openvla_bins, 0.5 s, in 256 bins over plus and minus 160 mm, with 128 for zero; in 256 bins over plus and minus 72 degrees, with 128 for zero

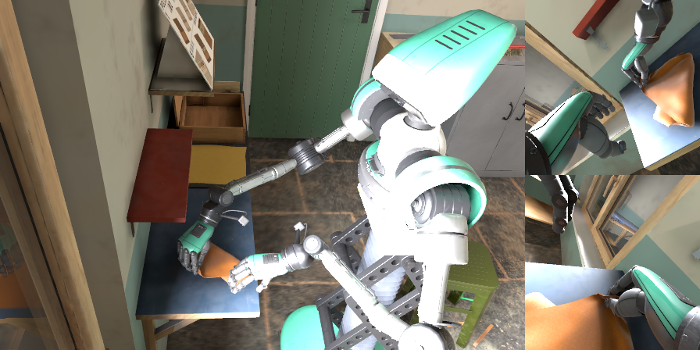R -194 270 1280, -15 88 45, -54 31 -79, 0, tips 16 42 125, 22 52 126, 6 47 125, -13 47 122, -28 49 109. L -41 291 1180, -41 78 48, 91 30 29, 59, tips 15 -10 124, 21 -84 125, 4 -84 125, -13 -84 122, -27 -87 110. Base. Camera 1063, 7 -78 -62

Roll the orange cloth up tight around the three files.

107 147 117 128 130 130 0 127 122 132 128 132 130 128 129 128 128 128 128 128 129 128 128 128 128 128 128 128 158 128 128 128 128 128 128 128 128 128 128 128 128 128 128 128 128 128 128
